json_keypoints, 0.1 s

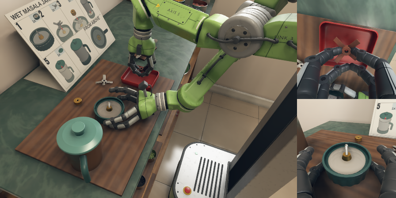R 506 256 41, 90 35 -25, 37 -93 0, 126, tips 19 -73 146, 18 69 147, -18 54 146, -18 -53 146. L 488 57 63, 0 0 -100, -99 -14 0, 13, tips 19 14 146, 18 -15 146, -18 2 142, -18 12 143. Base. Camera 262 664 568, 20 -67 -71, -93 -35 7
{"right": {"points": [398.3, 213.9, 71.1, 479.5, 324.4, 40.7, 533.1, 188.5, 40.6], "thumb": [18.5, -73.3, 146.5], "index": [18.4, 69.4, 146.8], "middle": [-18.4, 54.2, 145.9], "ring": [-18.4, -53.2, 146.0]}, "left": {"points": [487.2, 56.8, 183.1, 471.1, 54.4, 63.0, 504.2, 59.2, 63.2], "thumb": [18.9, 14.0, 145.9], "index": [18.4, -15.4, 146.4], "middle": [-18.4, 1.8, 142.1], "ring": [-18.4, 12.5, 143.4]}, "base": [0.0, 0.0, 0.000]}

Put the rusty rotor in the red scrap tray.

{"right": {"points": [397.3, 211.0, 64.2, 478.2, 321.3, 32.3, 531.8, 185.4, 32.7], "thumb": [18.5, -73.4, 146.4], "index": [18.4, 69.3, 146.9], "middle": [-18.4, 6.9, 137.9], "ring": [-18.4, -6.8, 138.0]}, "left": {"points": [487.7, 57.5, 182.9, 478.2, 55.8, 62.8, 498.1, 58.7, 62.9], "thumb": [18.9, -1.2, 138.9], "index": [18.4, 9.2, 135.0], "middle": [-18.4, 15.6, 134.1], "ring": [-18.4, -2.7, 136.2]}, "base": [0.1, 0.1, 0.000]}
